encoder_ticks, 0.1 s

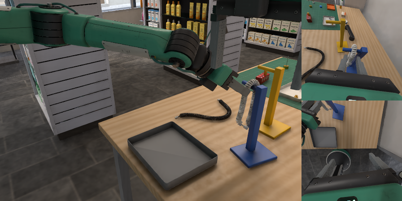R joints -26 126 26 105 120 -78 28, 526 -415 352, 0 0 -100, 0 -100 0, 110. L joints 83 -15 -95 51 -133 43 -122, 758 -292 197, 66 -44 -61, -50 -86 8, 28. Torso joints 663. Camera 206 -553 476, 58 66 -47, 73 -68 -5
1753,3482,2341,3245,3414,1166,2366,110,2987,1880,971,2625,534,2533,659,28,663

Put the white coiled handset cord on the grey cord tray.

1753,3482,2341,3245,3414,1166,2367,110,2978,1852,970,2563,549,2508,628,28,663
